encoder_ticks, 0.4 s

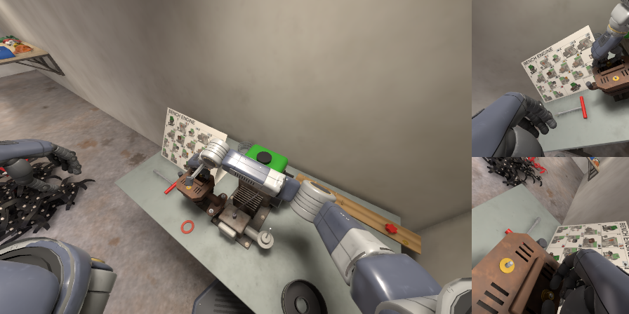R joints -9 59 -63 71 39 -66 7, 496 183 185, 12 -7 -99, 50 87 0, 7, tips 17 31 107, 18 63 108, 6 43 74, -10 40 65, -22 39 58. L joints 97 69 -32 110 91 -114 -7, 297 436 412, 0 -1 -100, -99 17 0, 35, tips 15 -22 124, 21 -72 126, 4 -72 125, -13 -73 121, -28 -74 110. Torso joints 601. Base. Head 5 47. Camera 112 9 722, 68 5 -73, 8 -100 0
1942,2724,1331,2854,2488,1296,2132,7,17,31,107,18,63,108,6,43,74,-10,40,65,-22,39,58,3148,2835,1686,3298,3084,755,1974,35,15,-22,124,21,-72,126,4,-72,125,-13,-73,121,-28,-74,110,601,0,0,2048,2100,2583

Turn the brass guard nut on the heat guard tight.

1944,2763,1379,2713,2829,1303,1551,7,17,31,107,18,62,107,6,43,74,-10,41,66,-21,39,59,3149,2835,1686,3297,3083,755,1973,35,15,-21,125,21,-72,126,4,-72,125,-13,-73,121,-29,-74,109,601,0,0,2048,2100,2583
